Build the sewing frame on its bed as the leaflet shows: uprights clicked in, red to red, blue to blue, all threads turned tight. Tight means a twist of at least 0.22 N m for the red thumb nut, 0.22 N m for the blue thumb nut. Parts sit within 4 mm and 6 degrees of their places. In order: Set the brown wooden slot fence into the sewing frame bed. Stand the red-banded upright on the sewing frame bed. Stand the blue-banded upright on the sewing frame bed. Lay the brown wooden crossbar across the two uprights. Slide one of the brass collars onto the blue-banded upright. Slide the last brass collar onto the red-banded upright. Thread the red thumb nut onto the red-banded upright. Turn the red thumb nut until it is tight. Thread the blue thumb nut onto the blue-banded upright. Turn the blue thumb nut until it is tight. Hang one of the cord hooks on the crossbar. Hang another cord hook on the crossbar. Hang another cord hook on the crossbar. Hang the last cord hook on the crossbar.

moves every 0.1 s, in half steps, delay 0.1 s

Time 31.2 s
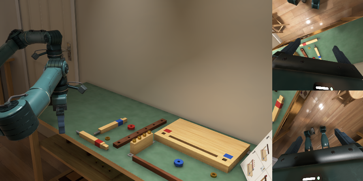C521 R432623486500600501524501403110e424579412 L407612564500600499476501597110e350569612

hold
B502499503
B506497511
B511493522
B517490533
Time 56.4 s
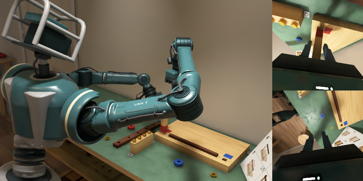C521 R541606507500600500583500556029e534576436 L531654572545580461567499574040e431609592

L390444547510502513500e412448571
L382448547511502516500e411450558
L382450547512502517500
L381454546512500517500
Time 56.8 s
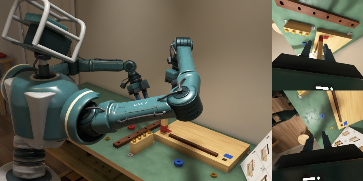C521 R541606507500600500583500556029e534576436 L510644580538587467568499574040e416600602

L381450546514500515500
L380450547514502515500e412460524
L378448549512502517500e410462517
L381450546512502517500e413464510
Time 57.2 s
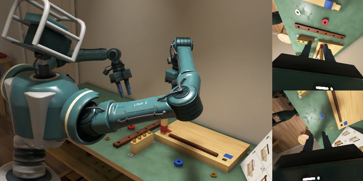C521 R541606507500600500583500556029e534576436 L485633590528593476568498573040e397592610

L380450547512502517500e415470504
L380450547512502517500e416474499
L378448549512500517500e416478495
L380448547512500517500e420480490
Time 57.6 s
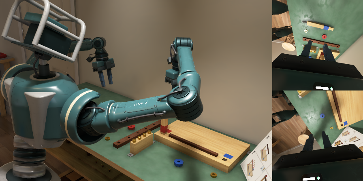C521 R541606507500600500583500556029e534576436 L460623600518597485569498573040e378586611

L380448547512502517500
L380448547512502517500
L381448546512500517500
L390452543511500516500
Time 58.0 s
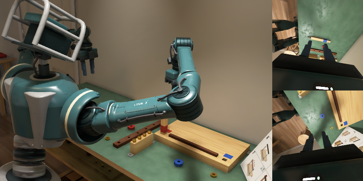C521 R541606507500600500583500556029e534576436 L432611611506600495569499572040e358583607

L415462534509500512500e452488481
L442476524506500509500e468482483
L472488511
hold
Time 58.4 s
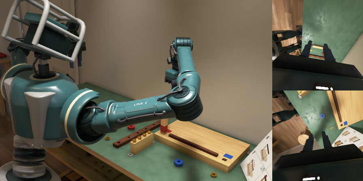C521 R541606507500600500583500556029e534576436 L419605617500600500569500572040e351581604

hold
hold
R487512518502490497510
R473528540503478492500
R456544562504466488500
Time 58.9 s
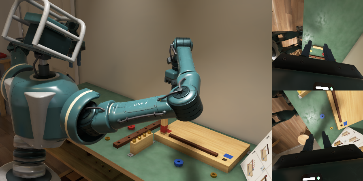C521 R540607508500600501582499558031e534576437 L419605617500600500569500572040e351581604

R444554578505458486500
R436562589506452485500
R434564595508448483500e506486579
R434562595508448483500e502486584
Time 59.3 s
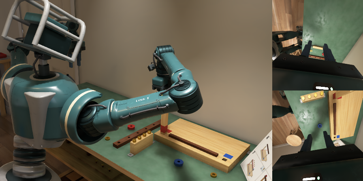C521 R529618524510599505561490579039e536575448 L419605617500600500569500572040e351581604

R432562594508450483500
R432564594508450483500
R434564595506450482500
R434564595503450480500
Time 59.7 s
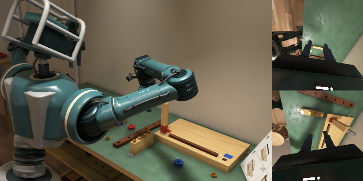C521 R513633546519597517521479595039e535574473 L419605617500600500569500572040e351580604

R434562595501450478500e467508615
R434562595500452477500e454510615
R434562595499454474500e444516615
R432562597499452472500
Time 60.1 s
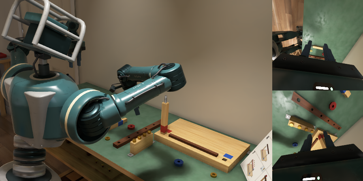C521 R500644564526594523488479597039e529575492 L419605617500600500569500572040e351580604

R434560595499454472500
R434562595498454473500
R434562595498454473500
R435560594498454473500
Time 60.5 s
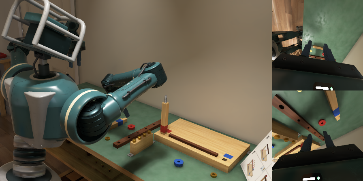C521 R486658583535588532453487587039e514582514 L419605617500600500569500572040e351580604

R441556586499458474500e412542564
R460550560500472483500
R480542533500484490500e471536518
R498524513e492528507
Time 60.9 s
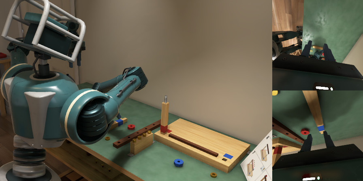C521 R473670600539583540429499570039e497591528 L418605617500600500569500572040e351581604

R502508504
hold
hold
R499516502503500500500
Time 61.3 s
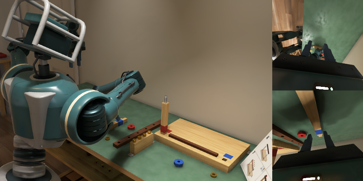C521 R473673602539582541427500569039e496595529 L419605617500600500569500572040e351581604

R498534503e498532503
R496542505e503548502
R498536503e500542500
R500530500
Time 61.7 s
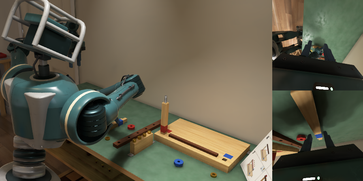C521 R473679602539582542427500569039e496600529 L418605617500600500569500572040e351581604

R500526500
R500516500
hold
hold
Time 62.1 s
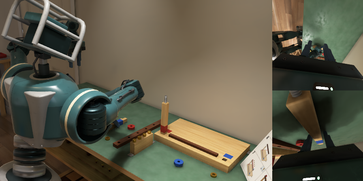C521 R473684602540582542427500569039e495605529 L419605617500600500569500572040e351580604

R500500500500500500461
hold
hold
hold
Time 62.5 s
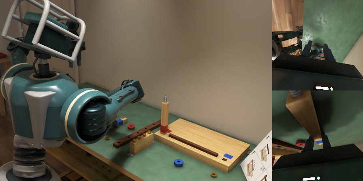C521 R473684602540581542427500569026e495605529 L419605617500600500569500572040e351580604

R500496500
R500474497
R504448491497498498500
R521424468488492493500
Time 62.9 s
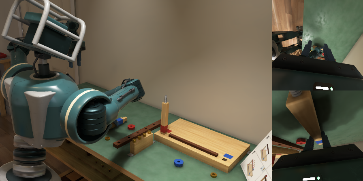C521 R473681602540582542427500568025e496604529 L419605617500600500569500572040e351580604

R540410440478486489500
R550406423471482486500
R552406417468482483500
R556404415468482483500e542416447
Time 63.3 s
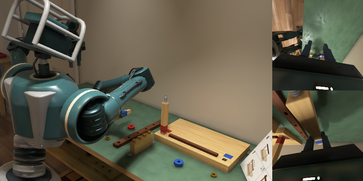C521 R481662589543584534421517559025e505589523 L419605617500600500569500572040e351580604

R558406413468482483500e541420438
R565416414464480485500e539432434
R574426411461478486500
R587446410457476488500
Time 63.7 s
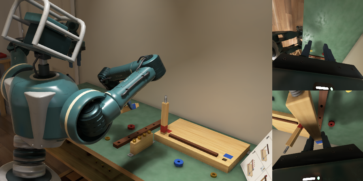C521 R493643571548585520417538540025e514573510 L419605617500600500569500572040e351581604

R599464412454476491500
R609482414453476492500
R611492418452476494500
R614498418451476496500e533498432
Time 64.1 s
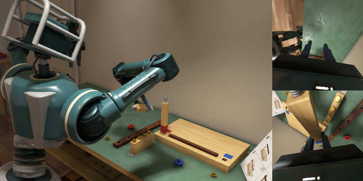C521 R514637553552585502415552510025e524567494 L419605617500600500569500572040e351580604

R613498419451476496500e527498438
R616498419451476496500e524502438
R617496420454476495500e520504443
R615500426454476498500e517506450
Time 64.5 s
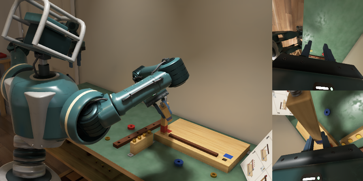C521 R538637536556581482418552476025e530568480 L419605617500600500569500572040e351581604

R617504430453476500500e514510461
R622514441452478501500e511516478
R623522452452478504500e516532492
R624530461452480507500e518548506
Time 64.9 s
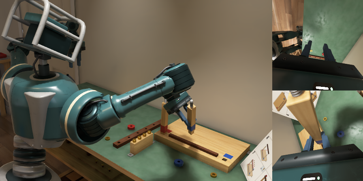C521 R563639522560572465424537447025e533570472 L419605617500600500569500572040e351581604

R624536468454482508500e520564517
R624538475456482509500e516572525
R611536478458484509500e509564534
R582534484470490507500e504556531
